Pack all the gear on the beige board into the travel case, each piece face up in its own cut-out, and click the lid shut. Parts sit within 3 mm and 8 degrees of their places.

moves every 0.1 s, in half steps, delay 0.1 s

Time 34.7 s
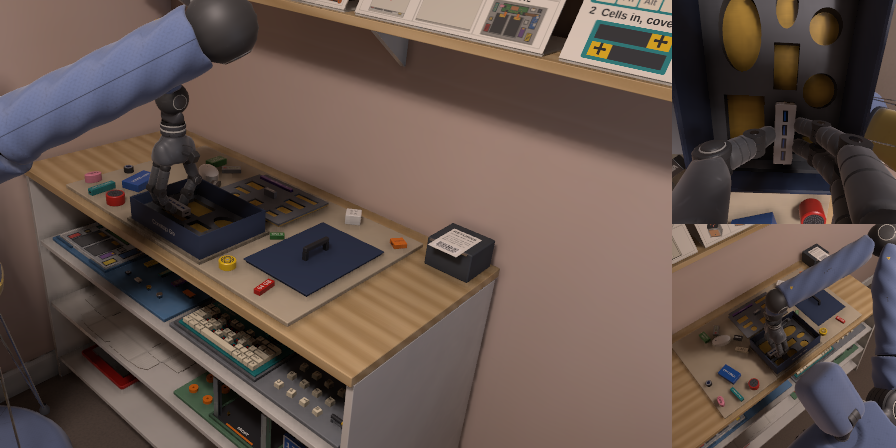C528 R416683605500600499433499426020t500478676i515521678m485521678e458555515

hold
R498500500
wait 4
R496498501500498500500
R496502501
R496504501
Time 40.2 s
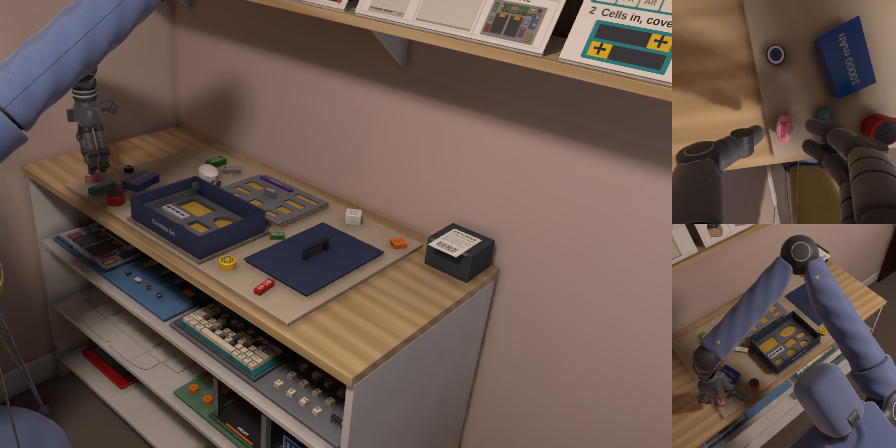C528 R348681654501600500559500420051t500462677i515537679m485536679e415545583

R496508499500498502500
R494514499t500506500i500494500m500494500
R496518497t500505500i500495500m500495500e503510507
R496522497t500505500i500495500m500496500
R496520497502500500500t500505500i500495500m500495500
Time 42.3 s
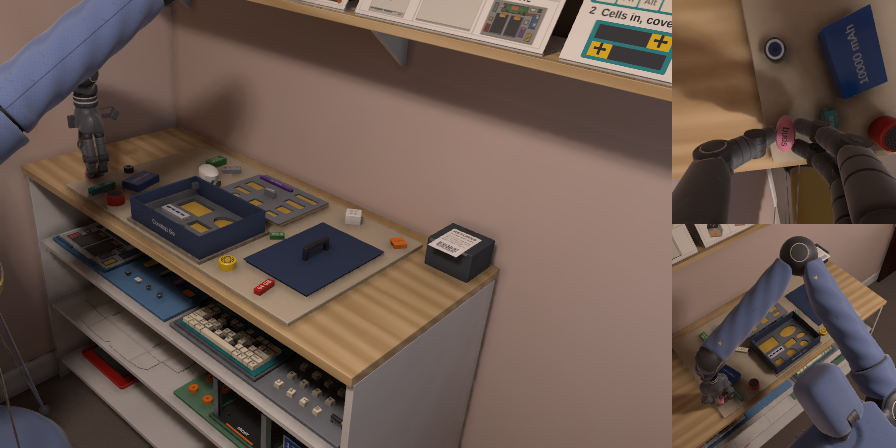C528 R348684653499600501559501419018t500480676i515520678m485520678e417546582

R566464450498526500500e547480428
R584470438500534500500e562484412
R596474430500538498500e570490402
R601476424498540500500e571496396
R601476424498540500500e565498391
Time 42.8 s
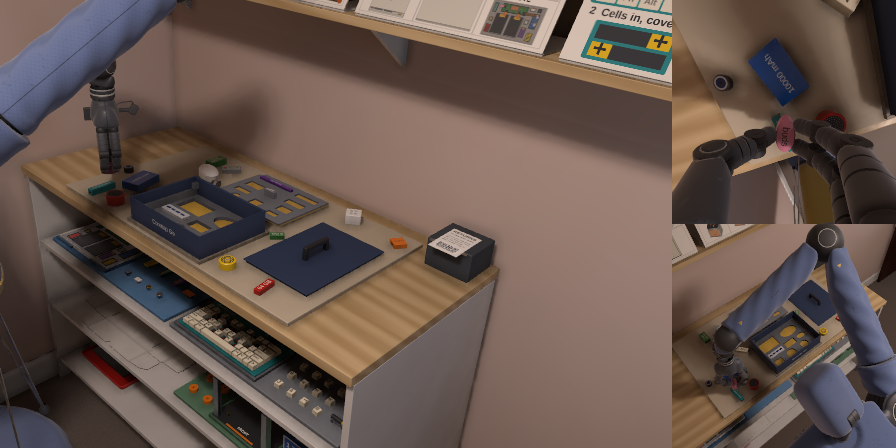C528 R367675640499600502537502407018t500480676i515520678m485520678e430541562

R600474426498540500500e558498388
R600478426498540498500e552502389
R598482426498540498500e548506388
R600488426498540498500e543512389
R600498426498540498500e541516393
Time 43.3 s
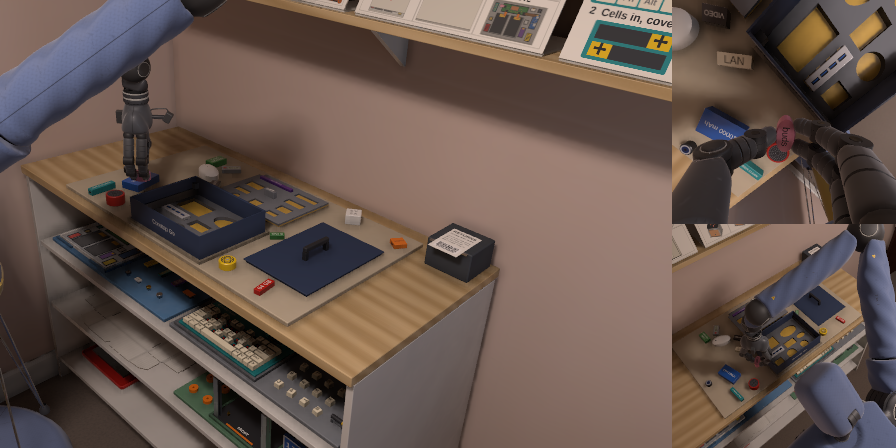C528 R393670620499600502501502400018t500480676i515520678m485520678e445541531

R600504426498540500500e537522394
R598512428498540500500e534528400
R600520426498542498500e533536402
R598524426498540498500e529538405
R596524428498540498500e525540407
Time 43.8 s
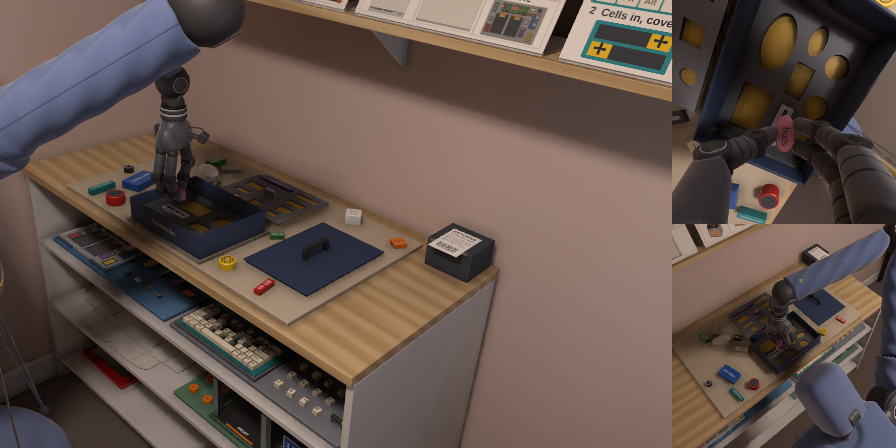C528 R420672600499600501465501406018t500480676i515520678m485520678e455548502

R594524431498538498500e520540412
R584524438498534498500e516538422
R566524452498526498500e513532443
R543524468498518498500
R521516485498510498500
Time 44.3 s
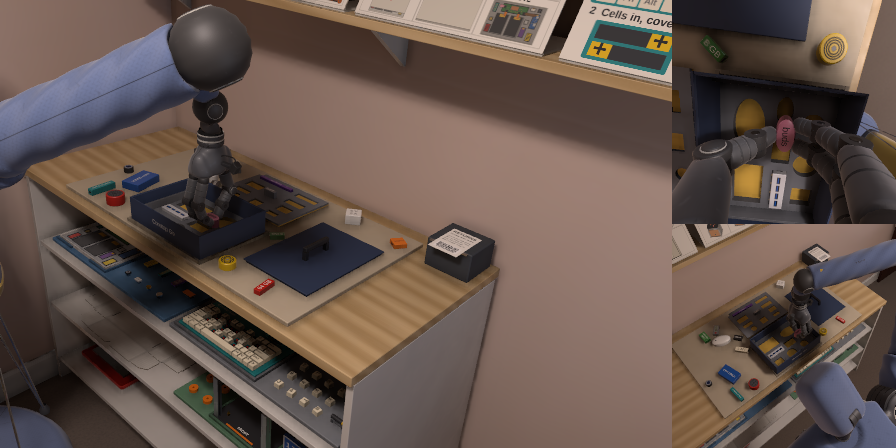C528 R443679582499600501437500422018t500480676i515520678m485520678e460557480

R507508497
R500502500
hold
R498498500500500498500
hold
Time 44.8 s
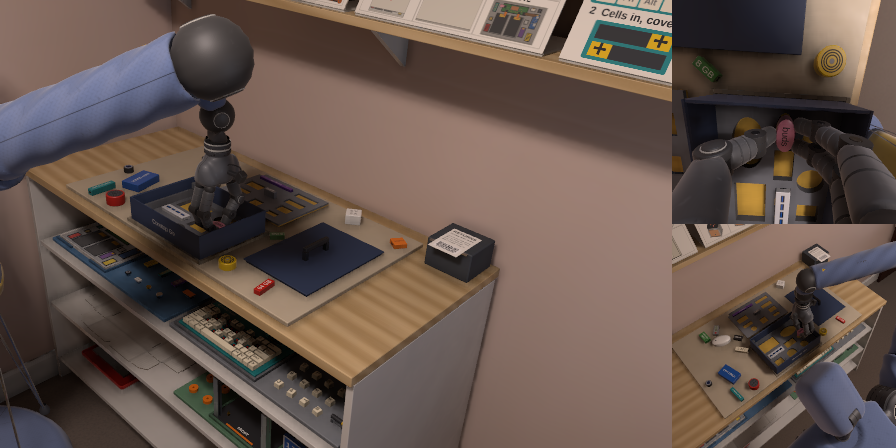C528 R447682580500600500434500425018t500480676i515520678m485520678e461560478

hold
R496496501
hold
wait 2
R498498500
R498500500
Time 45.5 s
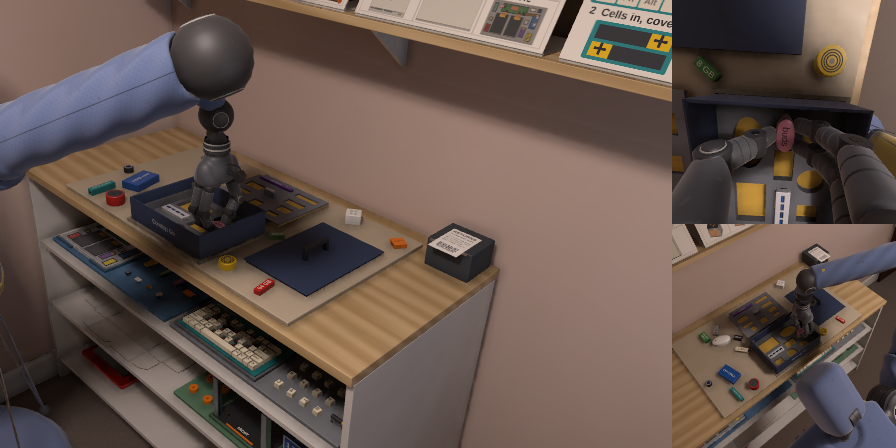C528 R446682580501600501434501425018t500480676i515520678m485520678e461559479

R498504500
R496506501
R496508501500500502500
R498508500
R498506500
